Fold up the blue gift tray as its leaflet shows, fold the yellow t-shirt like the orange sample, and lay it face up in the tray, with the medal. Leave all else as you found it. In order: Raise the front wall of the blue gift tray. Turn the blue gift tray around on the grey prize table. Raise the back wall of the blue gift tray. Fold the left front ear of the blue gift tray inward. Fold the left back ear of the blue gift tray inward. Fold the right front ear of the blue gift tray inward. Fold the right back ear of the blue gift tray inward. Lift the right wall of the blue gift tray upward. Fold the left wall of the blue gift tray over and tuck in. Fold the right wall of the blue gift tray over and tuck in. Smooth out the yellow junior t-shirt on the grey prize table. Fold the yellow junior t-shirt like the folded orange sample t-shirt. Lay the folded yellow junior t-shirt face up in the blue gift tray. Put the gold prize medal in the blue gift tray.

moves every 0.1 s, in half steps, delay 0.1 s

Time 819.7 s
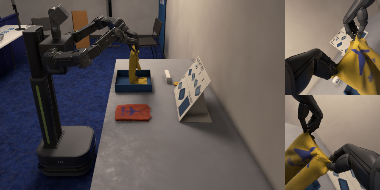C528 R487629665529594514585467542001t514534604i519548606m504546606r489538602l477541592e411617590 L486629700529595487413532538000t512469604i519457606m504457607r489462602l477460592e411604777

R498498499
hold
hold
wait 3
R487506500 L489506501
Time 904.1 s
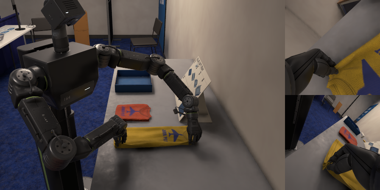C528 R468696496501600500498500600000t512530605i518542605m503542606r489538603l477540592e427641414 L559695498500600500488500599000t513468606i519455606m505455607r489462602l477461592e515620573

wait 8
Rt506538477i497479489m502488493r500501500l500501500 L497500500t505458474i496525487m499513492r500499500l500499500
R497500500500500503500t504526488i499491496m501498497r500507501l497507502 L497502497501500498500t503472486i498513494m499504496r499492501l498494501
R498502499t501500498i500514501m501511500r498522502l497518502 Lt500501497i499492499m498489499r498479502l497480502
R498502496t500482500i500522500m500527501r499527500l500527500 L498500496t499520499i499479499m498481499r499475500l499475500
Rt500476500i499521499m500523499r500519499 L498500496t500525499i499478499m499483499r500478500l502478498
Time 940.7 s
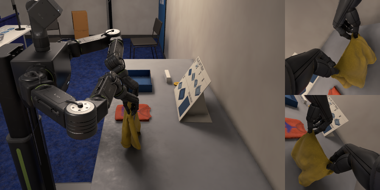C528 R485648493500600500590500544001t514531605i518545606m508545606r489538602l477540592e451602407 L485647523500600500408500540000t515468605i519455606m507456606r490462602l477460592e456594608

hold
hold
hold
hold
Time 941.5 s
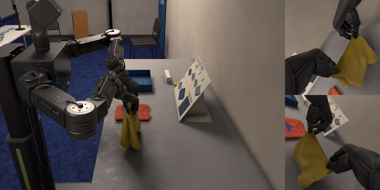C528 R484648492500600500590500544001t514531605i518545606m508545606r489538602l477540592e448602406 L483648522500600500409499540000t515468605i519455606m507456606r490462602l477460592e453593607

L487492500500500497500 B457498498
L487494500 B447498497
B441497497
B438497496
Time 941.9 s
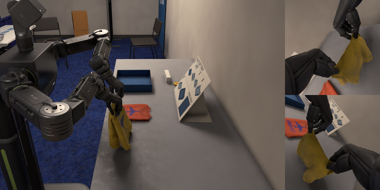C528 R460647489501600500590499544001t514531605i518545606m508545606r489538602l477540592e426602404 L460647520501600500409501541000t515468605i519455606m507456606r490462602l477460592e432593605

B438497496
B442497497
B449497498
B458498498
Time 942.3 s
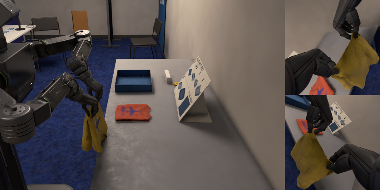C528 R435647486501600500590499543001t514531605i518545606m508545606r489538602l477540592e400602401 L435647517501600500409501542000t515468605i519455606m507456606r490462602l477460592e408594602

B470499498
B484499499
hold
hold
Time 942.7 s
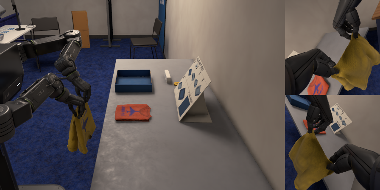C528 R426647486501600500590499543001t514531605i518545606m508545606r489538602l477540592e392602401 L426647516501600500409501542000t515468605i519455606m507456606r490462602l477460592e400594601

hold
hold
hold
hold
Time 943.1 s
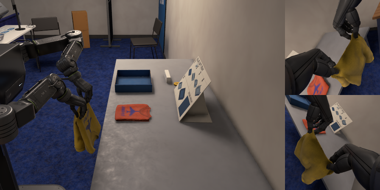C528 R428648486500600500591500543001t514531605i518545606m508545606r489538602l477540592e392602400 L428648516501600500409500542000t515468605i519455606m507456606r490462602l477460592e400594601

hold
hold
hold
hold
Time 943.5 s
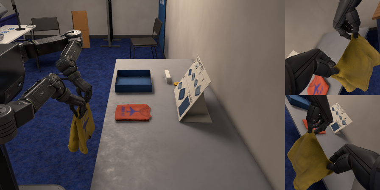C528 R428648486500600500590500543001t514531605i518545606m508545606r489538602l477540592e392602400 L428648516501600500409500542000t515468605i519455606m507456606r490462602l477460592e400594601

hold
hold
hold
hold
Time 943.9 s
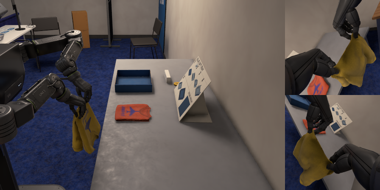C528 R428648486500600500590500543001t514531605i518545606m508545606r489538602l477540592e392602400 L427647516501600500409501542000t515468605i519455606m507456606r490462602l477460592e400594601

hold
hold
hold
hold
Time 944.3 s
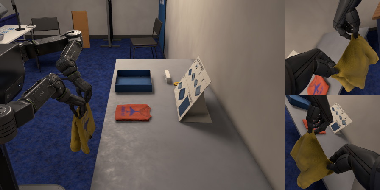C528 R428648486500600500590500543001t514531605i518545606m508545606r489538602l477540592e392602400 L427647516501600500409501542000t515468605i519455606m507456606r490462602l477460592e400594601

hold
hold
hold
hold
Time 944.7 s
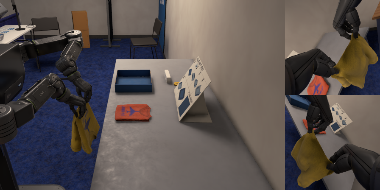C528 R428648486500600500590500543001t514531605i518545606m508545606r489538602l477540592e392602400 L427647516501600500409501542000t515468605i519455606m507456606r490462602l477460592e400594601

hold
hold
hold
hold
